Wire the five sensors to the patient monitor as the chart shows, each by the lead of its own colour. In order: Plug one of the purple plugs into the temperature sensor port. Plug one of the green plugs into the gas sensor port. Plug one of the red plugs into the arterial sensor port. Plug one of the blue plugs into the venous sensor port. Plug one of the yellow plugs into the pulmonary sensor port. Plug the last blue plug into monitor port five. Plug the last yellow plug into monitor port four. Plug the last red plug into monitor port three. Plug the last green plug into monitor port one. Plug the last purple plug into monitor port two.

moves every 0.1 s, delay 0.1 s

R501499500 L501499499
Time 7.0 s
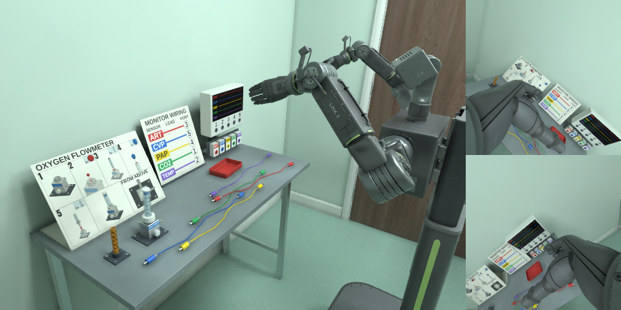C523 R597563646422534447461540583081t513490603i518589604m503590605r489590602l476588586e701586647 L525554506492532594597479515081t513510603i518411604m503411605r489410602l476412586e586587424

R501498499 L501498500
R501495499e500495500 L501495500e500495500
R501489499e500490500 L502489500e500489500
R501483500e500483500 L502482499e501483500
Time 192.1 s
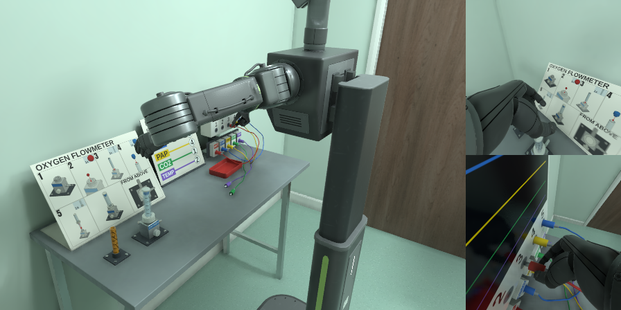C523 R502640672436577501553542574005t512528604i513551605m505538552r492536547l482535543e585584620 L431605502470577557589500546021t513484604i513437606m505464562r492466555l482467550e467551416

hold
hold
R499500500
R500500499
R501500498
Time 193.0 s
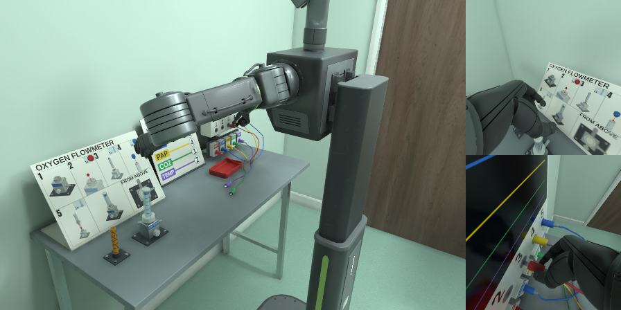C523 R503640672436577501553542574005t513527604i513551605m505538552r492536547l482535543e586584620 L431605502471577557589500546021t513484604i513437606m505464562r492466555l482467550e467551416

hold
R503499498
hold
hold
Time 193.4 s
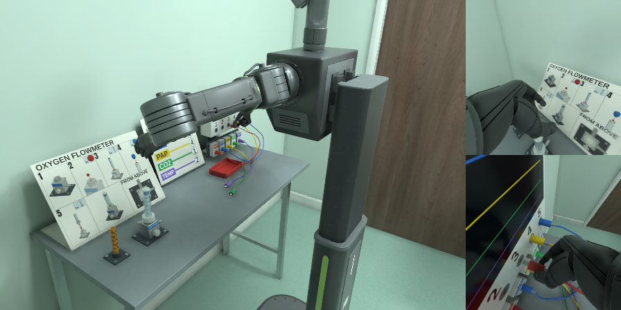C523 R504640671436577501552542574005t513527604i513551605m505538552r492536547l482535543e587584620 L431605502471577557589500546021t513484604i513437606m505464562r492466555l482467550e467551416

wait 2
R500499500
R499498500
R498498502
R497498502
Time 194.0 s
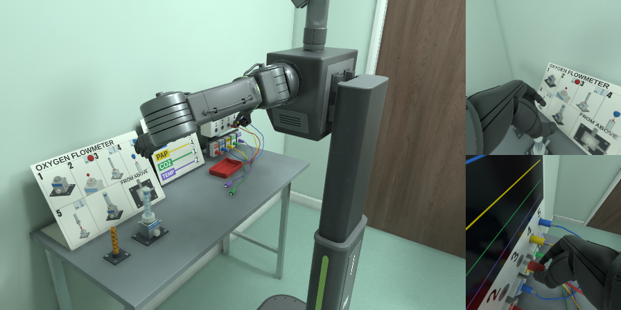C523 R504640671436577501553542574005t513527604i513551605m505538552r492536547l482535543e587584620 L431605502471577557589500546021t513484604i513437606m505464562r492466555l482467550e467551416

R496498503
R496498503
R497499503
R498499502
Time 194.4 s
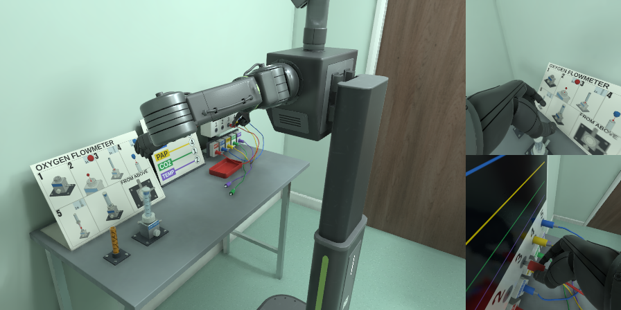C523 R503640672436577501552542574005t513527604i513551605m505538552r492536547l482535543e585584620 L431605502471577557589500546021t513484604i513437606m505464562r492466555l482467550e467551416

hold
R499499500
hold
hold
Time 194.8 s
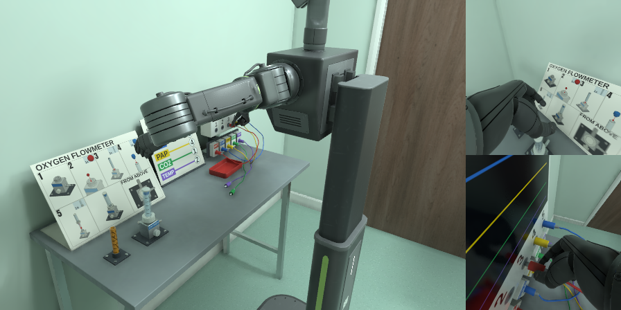C523 R502640673436577501553542574005t513528604i513551605m505538552r492536547l482535543e584584620 L431605502471577557589500546021t513484604i513437606m505464562r492466555l482467550e467551416

Rt502520493i504479491
R499499500t503523491i505476489
R498499500t503524490i505475488
R497498500r500501500
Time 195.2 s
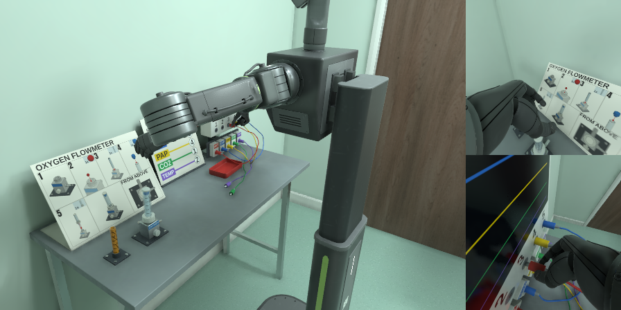C523 R502640673436577501553542574004t512528604i513551605m505538552r492536547l482535543e584584620 L431605502471577557589500546021t513484604i513437606m505464562r492466555l482467550e467551416

R495499501t504523490
R494499501
R494499502
R494499502
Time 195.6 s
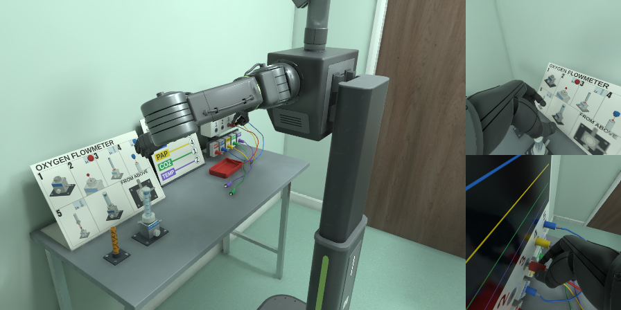C523 R501639673436577501553542574004t512529604i513551605m505538552r492536547l482535543e583584620 L431604502470577557589500546021t513484604i513437606m505464562r492466555l482467550e467551416

R495499502
hold
R495499501
hold
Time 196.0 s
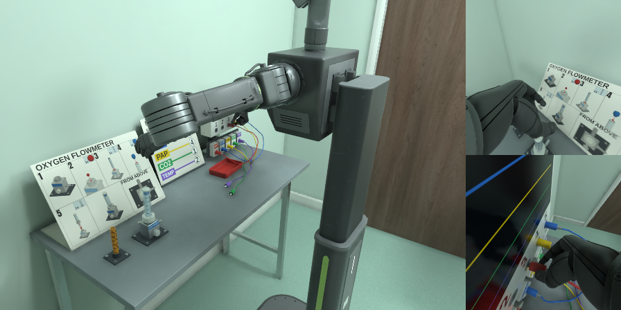C523 R501639674437577501553542574004t511529603i513551605m505538552r492536547l482535543e582584620 L431604502470577557589500546021t513484604i513437606m505464562r492466555l482467550e467551416

hold
Rt507523491
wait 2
R497500500t503512496i502486495
R497500499t499500500i500499500e500497502
R498500499t500499500i500501500
Rt501498500i500501500
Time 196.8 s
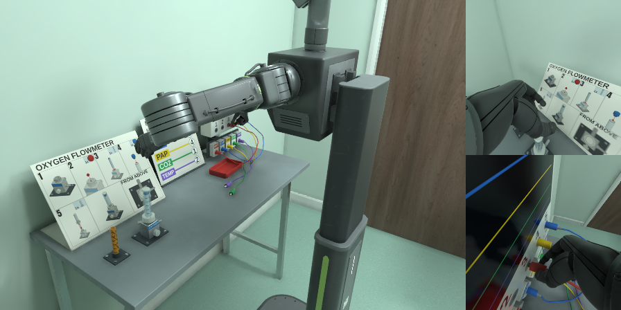C523 R501639674436577501553542574005t510528604i513553605m505538552r492536547l482535543e582584620 L431605502470577557589500546021t513484604i513437606m505464562r492466555l482467550e467551416

R501499498t501498500i500501500
R503499497t500498500i500502500
R505500496499500500500t500497500i500502500
R507501495499499499500i500502499
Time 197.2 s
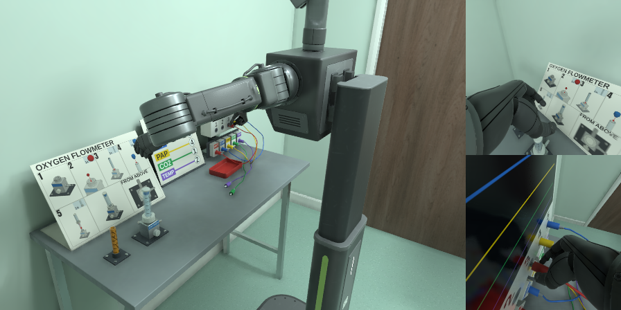C523 R500639673436577501552542574009t510526604i513555606m505538552r492536547l482535543e582584621 L431605502471577557589500546021t513484604i513437606m505464562r492466555l482467550e467551416

R509503493498499498500t501497500i500500499m500499503r500499502l500500501
R511505491498499497500t502498500m500499506l500499503
R513506490498499497500i500500501m500498506r500498505l501498504
R513505490498499497500m500498504r500500504l501499504
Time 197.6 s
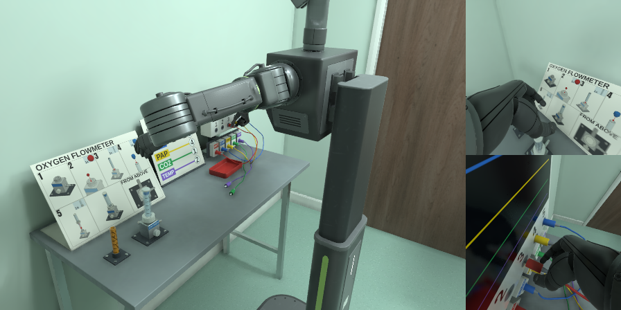C523 R502640672437578500553542574012t511523604i513556605m505537554r492536548l481535543e585584621 L431605502471577557589500546021t513484604i513437606m505464562r492466555l482467550e467551416

R511504492m500499503r500500503l500500503
R508502494499499499500t501499501r500500502l500500502
hold
Rm500501501r500500501l500500501
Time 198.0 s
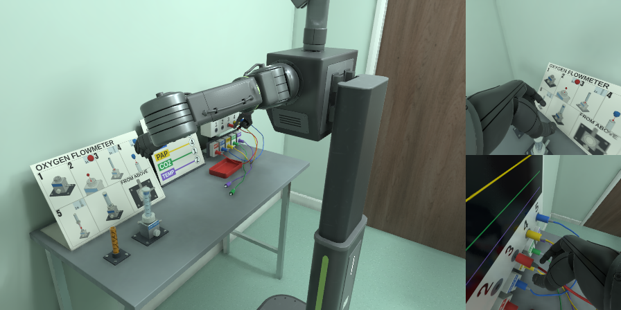C523 R506642669440580498553542573012t512522604i513557606m506535560r492535553l482533548e588584621 L431605502471577557589500546021t513484604i513437606m505464562r492466555l482467550e467551416

R501500499m500501501r500500501l500500501
Rm500501501
Rm500501501r500499501
hold
Rt500506500i500493500
hold
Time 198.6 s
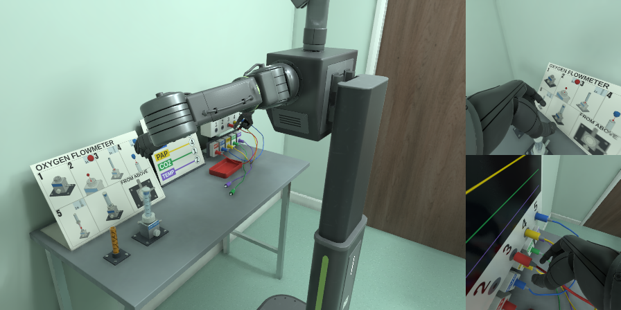C523 R506642668440580497553542574013t513521605i513557606m506537562r492534555l482533550e588584621 L431605502471577557589500546021t513484604i513437606m505464562r492466555l482467550e467551416

Rt500506500i501493500
Rt500506500i501493500
Rt500506500i501493500
Rt500506500i501493499
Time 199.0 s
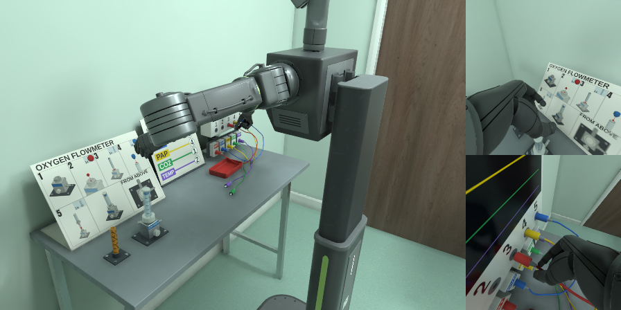C523 R506642668440580497553542574000t513529605i513548606m506537562r492534555l482533550e588584621 L431605502471577557589500546021t513484604i513437606m505464562r492466555l482467550e467551416

Rt500506499i501493498
Rt500507499i501494498
R500500499
Rt500506500
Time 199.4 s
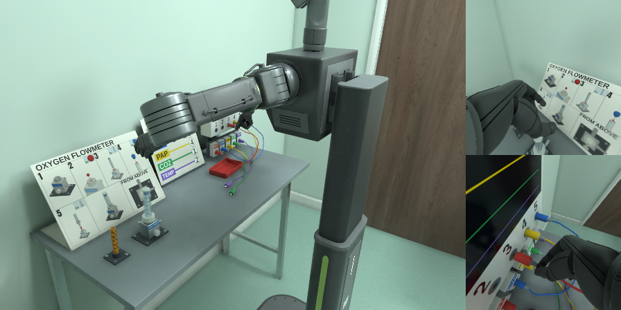C523 R506642668440580497553542574000t513534605i514543605m506537562r492534555l482533550e588584621 L431605502471577557589500546021t513484604i513437606m505464562r492466555l482467550e467551416

Rt501506498i501495498
R500499500t501515494i502486494m500500498r500500498l501500499
R499499500t502524489i504477488m500500497l501500498
Rt502525488i503476487r500500497
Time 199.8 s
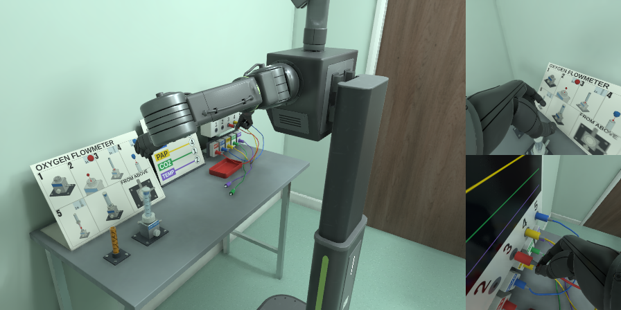C523 R506643668440580497553542574000t513536605i517542605m506537561r492534554l482533549e588584621 L431605502471577557589500546021t513484604i513437606m505464562r492466555l482467550e467551416

R498499501t503524489m500500497l500500498
R498499502t504521491i503479490r500500498l500500498
R497499503t504514495i502486494m500500497r500500498
R495499503t505516494i503484493r500500498l500500498
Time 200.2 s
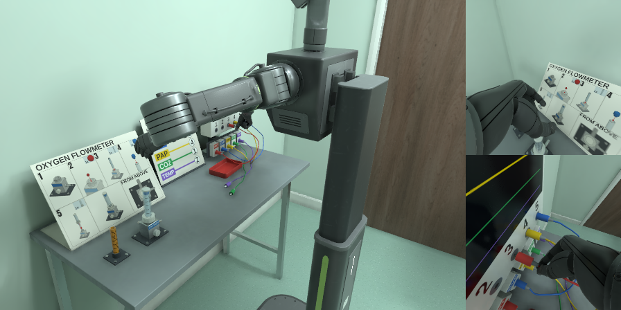C523 R506643668440580497553542573000t510537604i515542605m506537558r492534552l482533547e587584621 L431605502471577557589500546021t513484604i513437606m505464562r492466555l482467550e467551416

R493499504t505519492i504482491m500500497r500500498
R490500505t505522491i504480490r500500498l500501498
R489500506t506524490i504478488m500500498
R488500506t508523490i505478488m500501498r499501499
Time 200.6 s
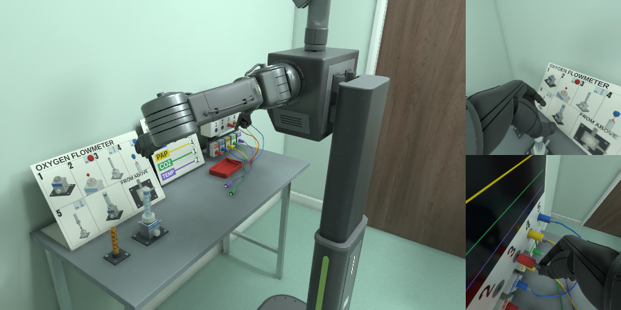C523 R504643670440580497553542573000t506539604i514541605m506537554r492534549l482534544e585584620 L431604502470577557589500546021t513484604i513437606m505464562r492466555l482467550e467551416

R488499507l500501499
R487498507r500501499
R486497507r500501499
R487498506r500501499
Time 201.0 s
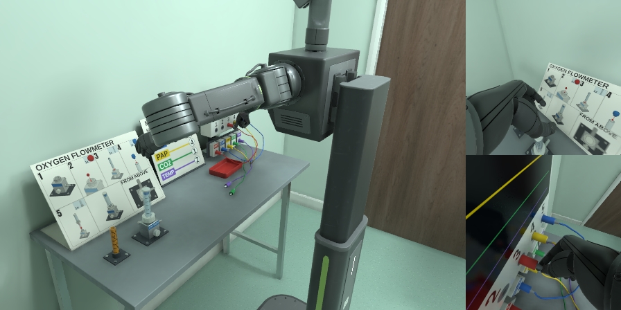C523 R503643671440580497553542573000t505543602i515539604m505539553r492535548l482535543e582585620 L432604502470577557589500546021t513484604i513437606m505464562r492466555l482467550e467551416

R487497506r500501499
R487497506
hold
hold
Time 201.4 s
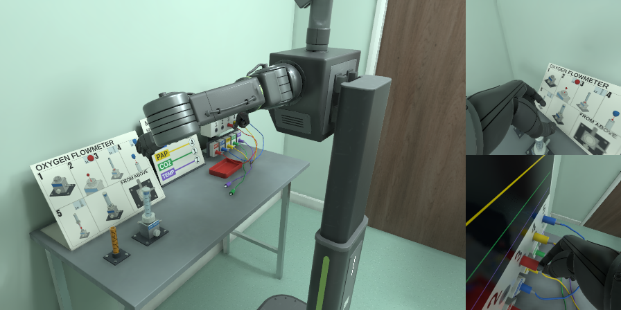C523 R503643672441580497554542573000t503543601i514540604m505539553r492536547l482535543e580585620 L432604501470577557589500546021t513484604i513437606m505464562r492466555l482467550e467551416

hold
R488497505t512514495i504482491m500499500r500500501
R489497505t510500500i501496497m500498503r500500503l501499503
R491498504t510483503i499512500m500497507r500498507l501497504
R494498503t509478503i498517500m500496507r500499505l500499503
R497499502t511476504i498518501m500499506l500500502
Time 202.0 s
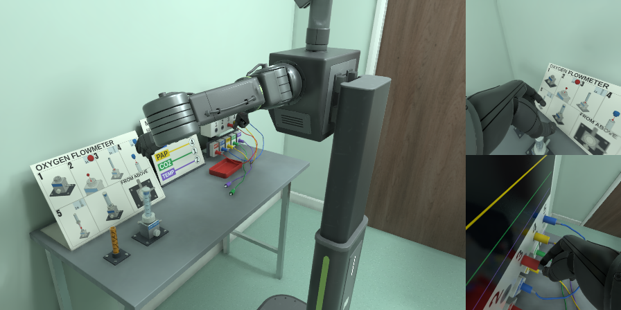C523 R501642672440580497553542573000t503536602i514547605m505537558r492534552l482533546e580585620 L432604501470577557589500546021t513484604i513437606m505464562r492466555l482467550e467551416

R505501498t508485501i499511500m500500503r500500502l500500501
R511499495500499500500t503496500i500503500l500500501
R514496494500498500500t500501500i500499500l500500501
R515494495501496500500i500497500r500500501l500500501
